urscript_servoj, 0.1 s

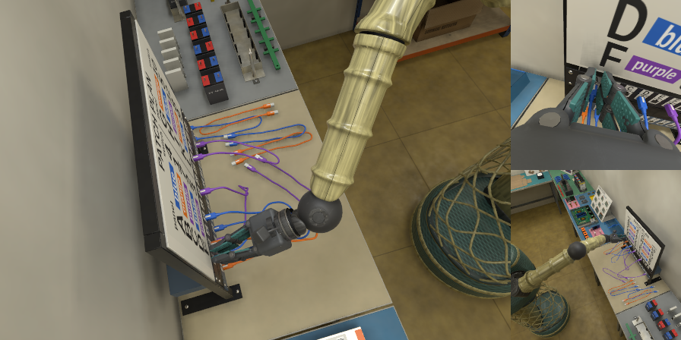R joints 123 18 31 89 34 44 125, 1044 -185 1042, 91 -17 -37, -18 -98 -1, 12. Torso joints 620. Base. Camera 981 38 1757, -11 -46 -88, -89 43 -12
servoj([2.1388, 0.3131, 0.5343, 1.5468, 0.5955, 0.7765, 2.1752])
rq_move(227)
set_torso([0.620])
set_base([0.000, 0.000, 0.0000])

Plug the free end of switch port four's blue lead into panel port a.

servoj([2.1389, 0.3108, 0.5337, 1.5478, 0.6031, 0.7846, 2.1755])
rq_move(199)
set_base([0.000, 0.000, -0.0004])
